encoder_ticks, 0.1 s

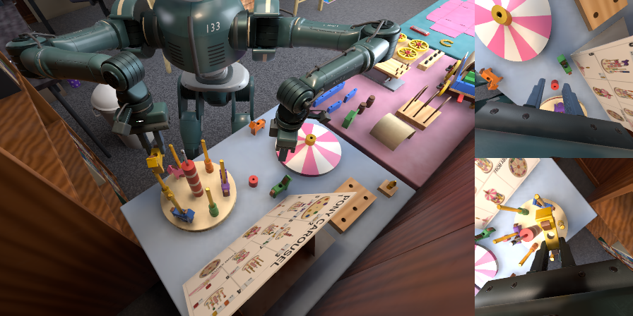R joints 106 25 -87 97 -84 92 59, 470 -52 257, 19 5 -98, 24 -97 0, 21. L joints 112 64 -107 116 100 -89 -45, 401 280 180, 0 0 -100, 100 -9 0, 35. Torso joints 323. Base. Camera 813 203 750, -55 -7 -83, -8 100 -3
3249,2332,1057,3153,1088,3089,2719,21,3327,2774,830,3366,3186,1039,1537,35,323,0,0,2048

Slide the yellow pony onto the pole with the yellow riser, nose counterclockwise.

3238,2333,1051,3162,1079,3078,2725,0,3327,2775,830,3367,3186,1039,1537,35,323,0,0,2048
